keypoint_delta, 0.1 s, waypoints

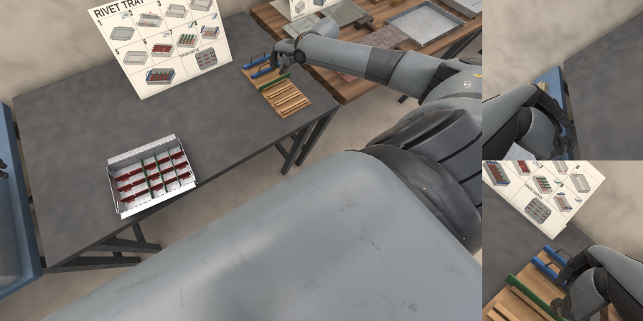R 140 571 645, -5 100 5, -59 -7 80, 20, tips 17 29 124, 25 65 125, 6 65 125, -13 40 67. L -632 508 205, 0 100 0, 73 0 -69, 12, tips 16 -32 123, 25 -61 125, 6 -61 125, -13 -40 67. Base. Camera 1457, 0 91 42, 100 0 0

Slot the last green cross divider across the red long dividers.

R499500500503501496498500504t500500500i500499500m500500500r500500500 L500500500504499496498500503t500501500i500499500m500500500r500500499 B500500500
